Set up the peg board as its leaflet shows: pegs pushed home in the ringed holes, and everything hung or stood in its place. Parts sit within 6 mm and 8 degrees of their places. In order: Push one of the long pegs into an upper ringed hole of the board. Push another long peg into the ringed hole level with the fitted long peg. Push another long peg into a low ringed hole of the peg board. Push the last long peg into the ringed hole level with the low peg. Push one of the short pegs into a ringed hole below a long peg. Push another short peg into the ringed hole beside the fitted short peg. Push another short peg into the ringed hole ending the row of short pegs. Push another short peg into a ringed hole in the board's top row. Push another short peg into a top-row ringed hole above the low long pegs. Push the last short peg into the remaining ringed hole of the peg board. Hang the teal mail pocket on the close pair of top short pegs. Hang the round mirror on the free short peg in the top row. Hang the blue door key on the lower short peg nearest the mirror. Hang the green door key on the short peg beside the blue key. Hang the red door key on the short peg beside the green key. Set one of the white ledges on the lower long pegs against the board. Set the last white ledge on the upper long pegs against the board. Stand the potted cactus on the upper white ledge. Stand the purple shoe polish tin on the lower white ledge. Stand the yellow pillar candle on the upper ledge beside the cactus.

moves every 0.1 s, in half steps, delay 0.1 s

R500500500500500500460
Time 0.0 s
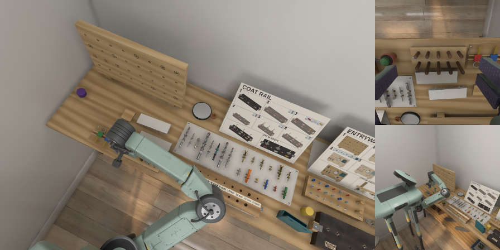C566 R462723308500600500409500542120e534688260

R498502502500510500460
R497506508500526500460
R495512514500548500460
R491516519500568500460e490484501
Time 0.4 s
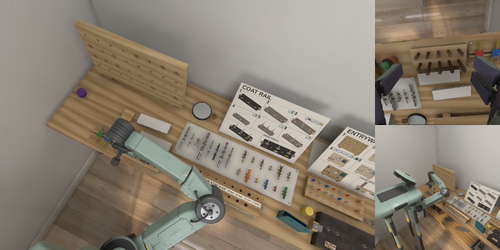C566 R461724309500600500419500558099e533686259

R489518521500580500460e491494511
R488520525500586500460e492510523
R490520525500588500460e491504519
R490522525502590500460e491510521
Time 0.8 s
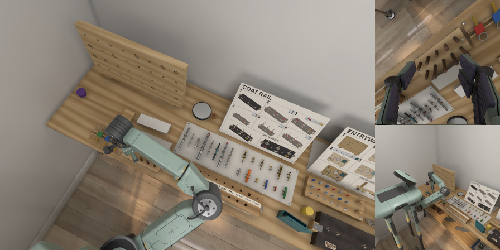C566 R459728314500600499467501594062e531686263

R488520525502590500463e492510523
R488522525500590500500e492516525
R490520525500590500500e491510521
R490522525502590500500e489510521
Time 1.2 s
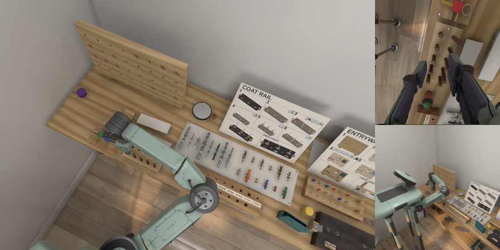C566 R457733320500600499531500595026e529688268

R488520525502590500500e489506519
R490520525500588500500e491512521
R490520525500590500500e489504517
R490522525500590500500e489514521
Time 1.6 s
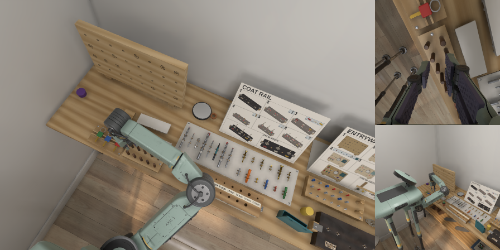C566 R455737325500600499582500557025e526690272

R488520525502588500500e489508517
R490520525502584500500e489500513
R489516519502574500500e491512517
R493512515500556500500e495516514
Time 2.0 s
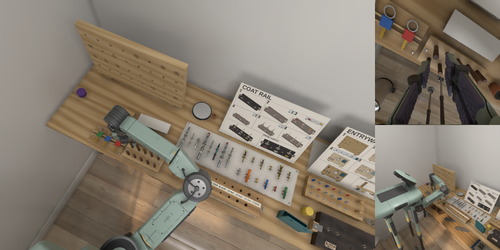C566 R452741330500600500600500499025e524692276

R497508510500534500500
hold
hold
hold
